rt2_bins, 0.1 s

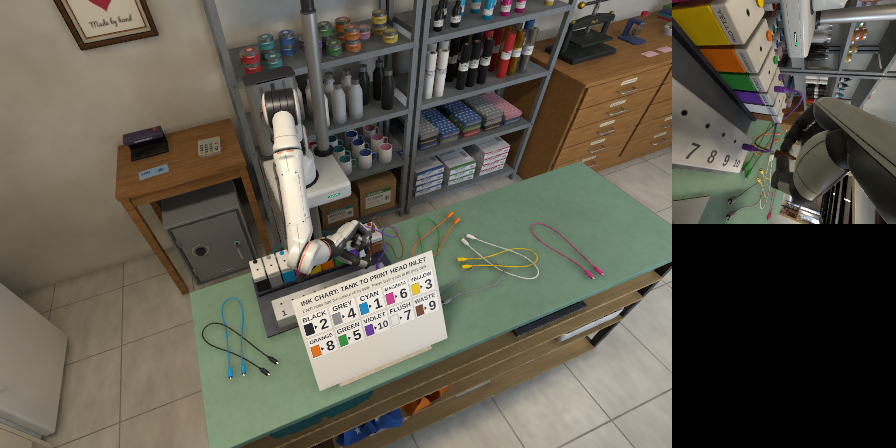R 564 98 1008, 29 73 -62, -93 36 -1, 0, tips 25 51 155, 27 79 157, 9 65 88, -14 62 79, -32 60 71. Base. Camera 1248 -220 1960, -66 20 -73, 36 93 -7

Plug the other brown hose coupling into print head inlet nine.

0 127 128 123 131 129 126 254 128 128 128 128 128 128 128 128 128 128 128 128 128 128 128 128 128 128
